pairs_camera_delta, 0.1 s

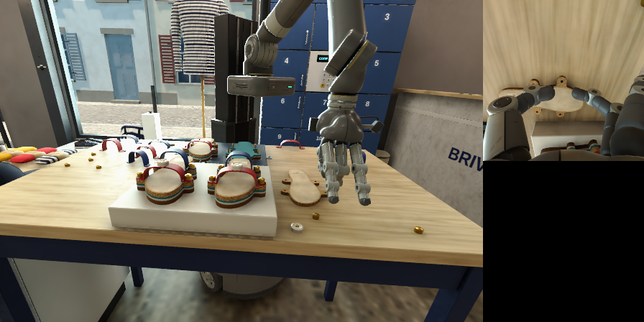R 218 47 558, -4 95 31, -6 31 -95, 28, tips 0 -27 158, 30 124 157, 0 25 160, -30 125 157. Base. Camera 284, 3 -93 -36

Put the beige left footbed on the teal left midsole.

position x=-1 y=+15 z=+6 grip=+1 thumb thumb_x=+0 thumb_y=+0 thumb_z=+0 index index_x=+0 index_y=-1 index_z=+1 middle middle_x=+0 middle_y=+0 middle_z=+0 ring ring_x=+0 ring_y=+0 ring_z=+0 | base forward=+0 left=+0 turn_left=+0.0
